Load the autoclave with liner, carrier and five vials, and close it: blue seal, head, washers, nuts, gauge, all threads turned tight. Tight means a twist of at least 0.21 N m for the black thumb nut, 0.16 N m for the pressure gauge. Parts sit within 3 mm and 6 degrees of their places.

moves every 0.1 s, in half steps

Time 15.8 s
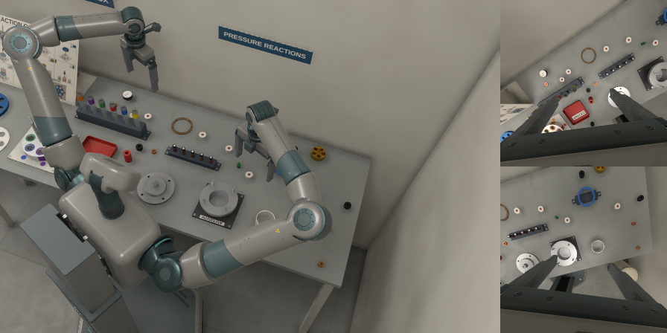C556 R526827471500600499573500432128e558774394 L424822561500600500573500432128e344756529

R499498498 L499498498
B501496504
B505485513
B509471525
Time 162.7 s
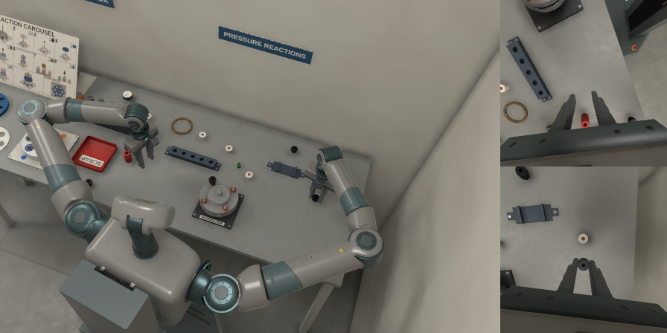C556 R586883476500600499587499450027e605812393 L424879508501600500448500414040e341815509

R363482483500430502500e489484525 L379524490500398502500
R365484483498428502500e485486536 L380522487500396500500
R365484483498428500500 L382524483500396500500
R365482483498428500500 L383524479500396502500
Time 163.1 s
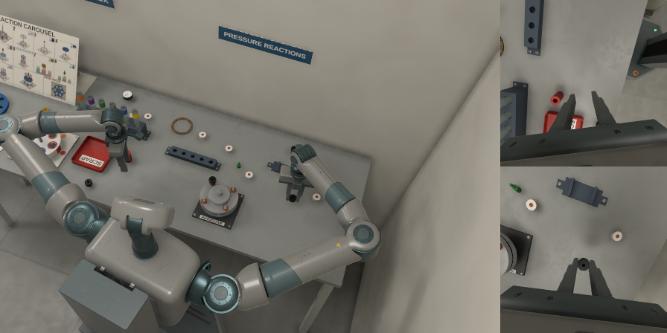C556 R563880473501600499599499490027e603809397 L404883506501600500506500400040e322821494

R365482483500430500500 L382524477500396502500
R365482483500430502500 L383526473500396502500
R365484483500430502500e465478565 L385530470500398500500
R365482483500430502500 L388536467498400500500
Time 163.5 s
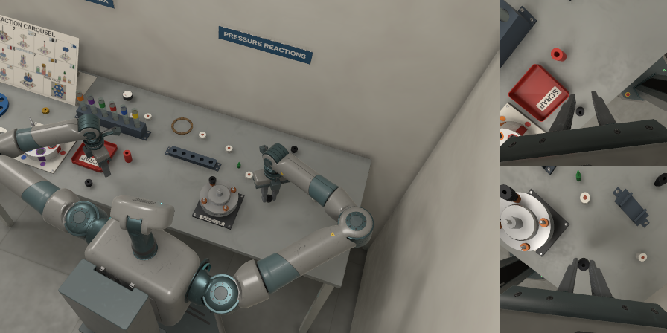C556 R541878471501600500595499530027e598806407 L384888502501600501562500421040e306829476

R365482483498430500500 L397540468498406500500
R367484480498430500500 L412538470498420502500e456536401
R369486482498430502500 L431532476500438502500
R375488482500432502500 L460520484500462502500
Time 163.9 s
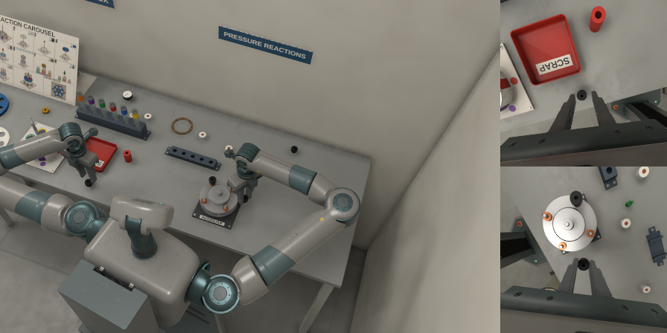C556 R518875468501600499575500566027e589803421 L370895498501600500590500456040e297836457

R384492485500438502500e437488577
R400496485500448502500
R424500488500460502500 L500498498
R453500492500474502500
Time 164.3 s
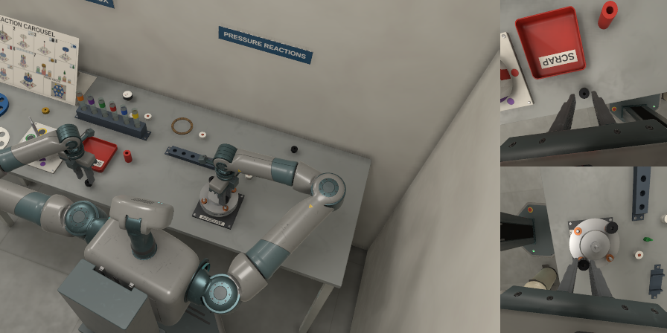C556 R502875467501600499553500585027e580801432 L368895497500600500592500461040e296837454

hold
hold
L502498498
hold
hold
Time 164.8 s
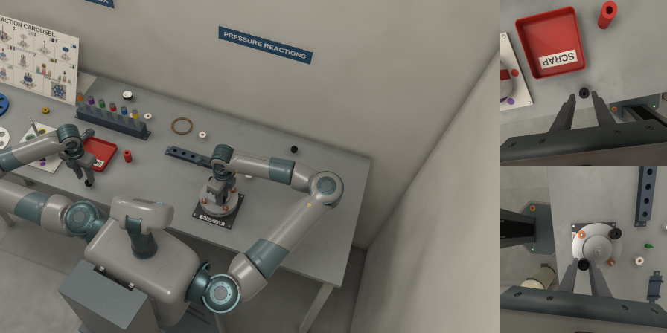C556 R500875466500600500550500587027e578801434 L368895497500600500592500461040e296837454

hold
hold
R503500495 L503498497
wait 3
R502498498
hold
hold
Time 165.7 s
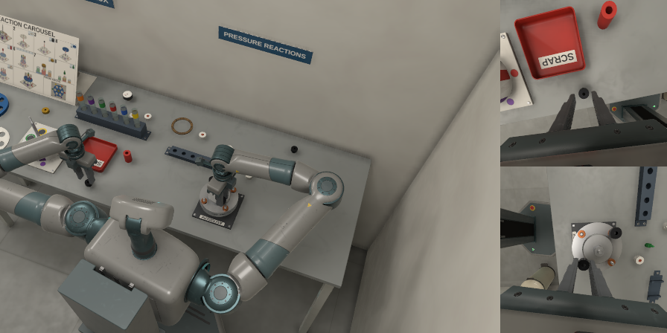C556 R501875466501600500550500587027e579801434 L369895497500600500592500461040e296837454

R510500492 L501496496
R518500488
R519502485
R516504488
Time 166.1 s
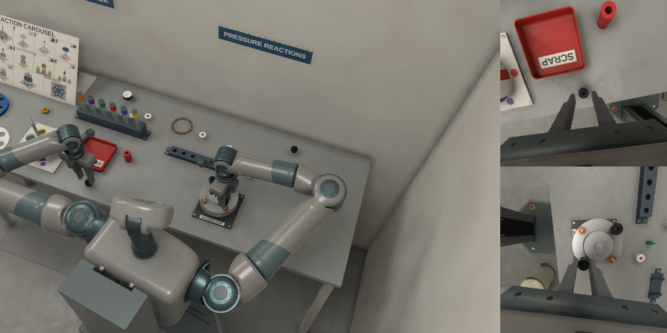C556 R503876465500600500550500587027e580802432 L369895497500600500592500461040e296837454

R510508492
R505512495
R501514496
R500516498
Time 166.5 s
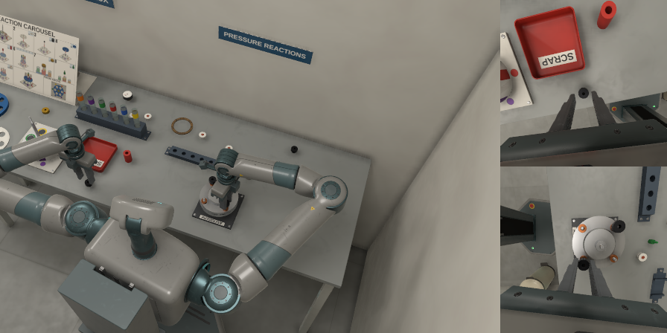C556 R504878464501600499550500587027e582803431 L369895497500600500592500461040e296837454

R500516498
R502516498500508500500
R502510498500548500500e496492501
R502504498500594500500e495478497
